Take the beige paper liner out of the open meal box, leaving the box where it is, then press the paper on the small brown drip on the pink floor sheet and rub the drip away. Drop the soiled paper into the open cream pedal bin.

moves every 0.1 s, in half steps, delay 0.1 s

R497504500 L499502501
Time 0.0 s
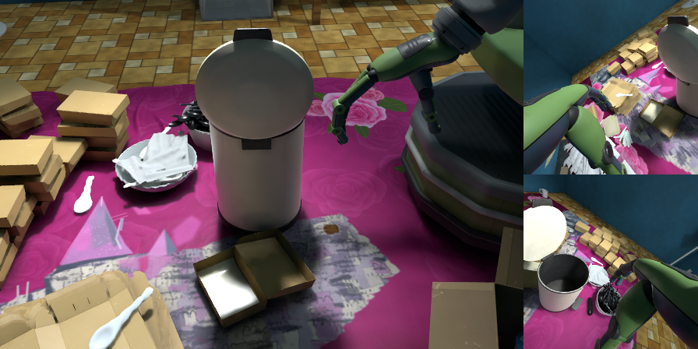C540 R542587546500600500400500494118t515472641i523610644m506610644e644479545 L546597391500600500600500506118t515527641i523390644m506390644e647488405

R497508500 L499508501
R497520500e509514502 L499520501e507514501
R499532501e509528502 L497532500e507526501
R499536501e511534499 L499534499e509532502
R499524501e511522499 L499522499e510520504
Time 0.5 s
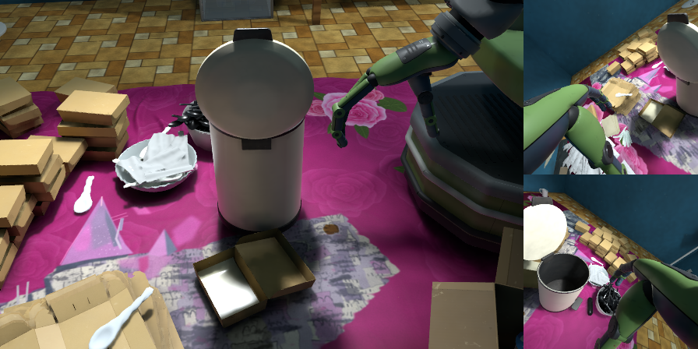C540 R542590546500600500400500494118t515472641i523610644m506610644e644483545 L546600391500600500600500506118t515527641i523390644m506390644e647492405

hold
L499504501
hold
hold
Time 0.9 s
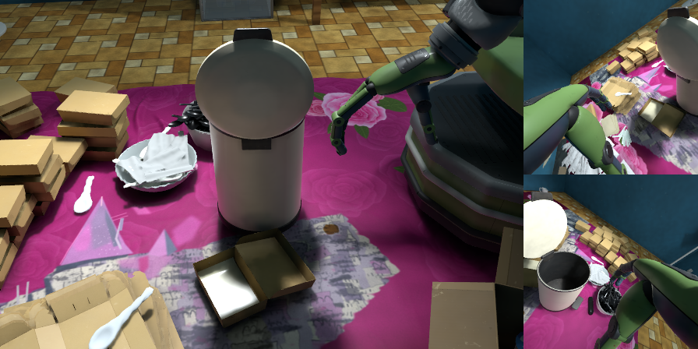C540 R542592546500600500400500494118t515472641i523610644m506610644e644484545 L546602391500600500600500506118t515527641i523390644m506390644e647493405

L488524505499502499500t500496502i500505500m500505500
L475546510499506499500t500490502i500511500m500511500
L463572515499508499500t500490502i500512500m500512500
L457586518501510499500t500492503i500512500m500512500
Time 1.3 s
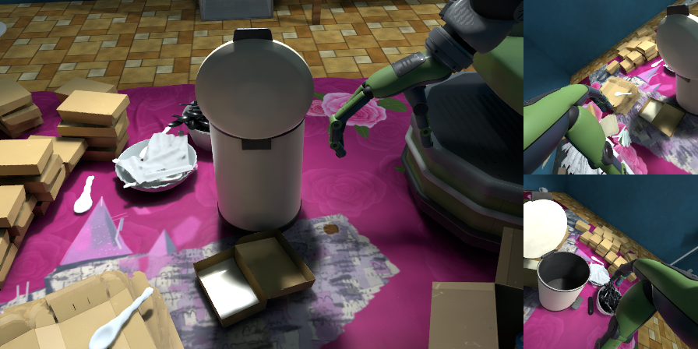C540 R542592546500600500400500494118t515472641i523610644m506610644e644484545 L544606392500600500600500504108t515520643i523398644m506397644e642496404

L450600520501510499500t500492502i500512500m500512500
L446612521500512500500t500491499i500512500m500512500
L440618525500514500500t500495498i500512500m500512500
L442622523500514500500t500497498i500512500m500512500
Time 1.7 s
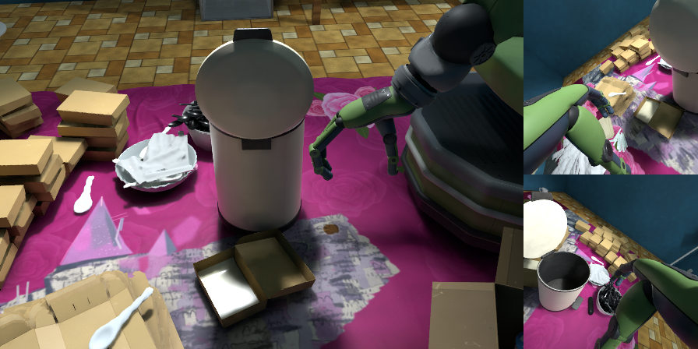C540 R542592546500600500400500494118t515472641i523610644m506610644e644484545 L535622395501600500600499498082t515510645i523413644m506412644e627505398

L440620522500512500500t500494499i500512500m500512500
L442620523499512501500t500489500i500512500m500512500
L442620523499512501500t500490501i500512500m500512500
L443622524499512501500t500491501i500512500m500512500
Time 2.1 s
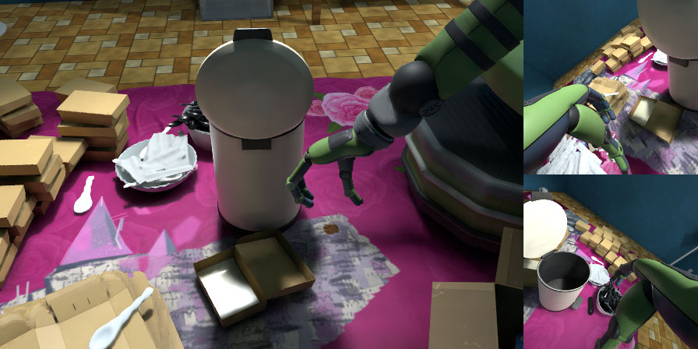C540 R542592546500600500400500494118t515472641i523610644m506610644e644484545 L526642399502600500600498490061t515504644i523428644m506428644e612520394

L445622523500510500500t500489502i500512500m500512500
L445622526501510501500t500488502i500512500m500512500
L445622523500510503500t500488501i500506500m500505500
L446622524500510503500t500489500i500504500m500504500
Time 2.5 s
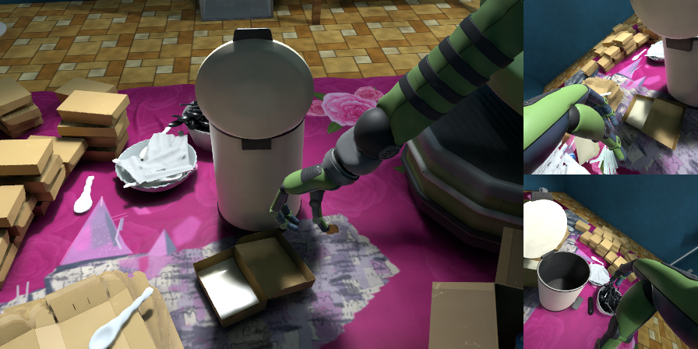C540 R542592546500600500400500494118t515472641i523610644m506610644e645484545 L516663403502600500599498484033t515491647i523443644m506443644e600538391

L447624523499510501500t500489500
L446624524500510503500t500488500
L446624524500508503500t500497500i500503499m500502499
L446622524500508503500t500489501i499508497m500505498
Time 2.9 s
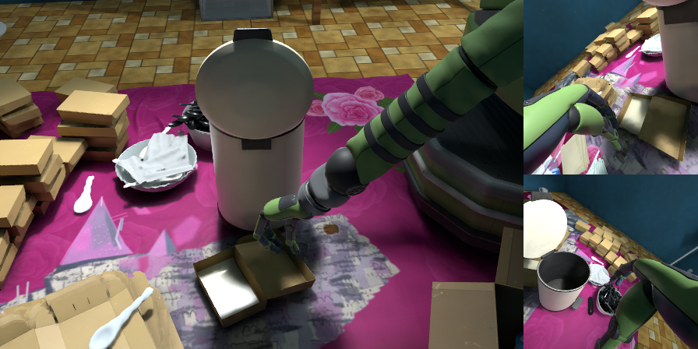C540 R542592546500600500400500494118t515472641i523610644m506610644e645484545 L507683407501600500598499478017t515477647i523445644m506445644e591560391

L449622524500508503500t500497500i500499500m501500500
L449622524500508503500t500494500i499501500m500501500
L453616522500506503500t500489499i499503498m500502499
L454606521500506503500t500500499i500498500m500499500
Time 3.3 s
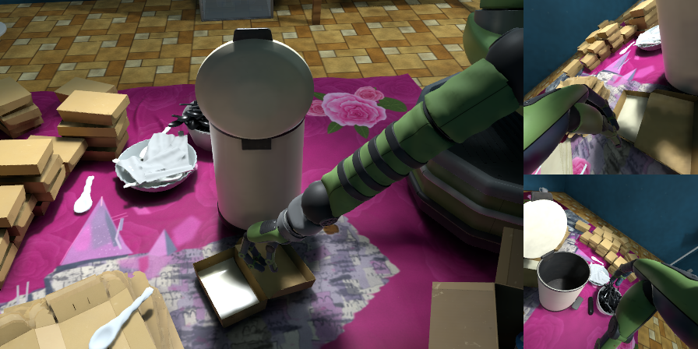C540 R542592546500600500400500494118t515472641i523610644m506610644e645484545 L498703411500600500596500473008t515471647i522448643m506447643e587583395

L463590518499506501500m500498501
L470576513i501495502
L477558511499504501500
L482544508
